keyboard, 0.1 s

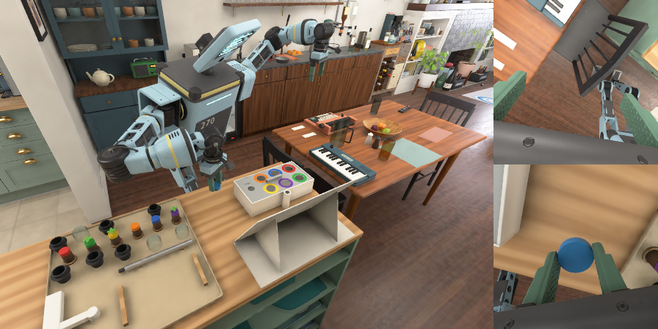R -113 627 736, 0 100 0, -48 0 -88, 38. L 364 367 1306, 0 100 0, -59 0 -81, 110. Base. Camera 756, 1 58 81, 100 -1 0

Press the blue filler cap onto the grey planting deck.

R> d23 r1 w7 e1 x10
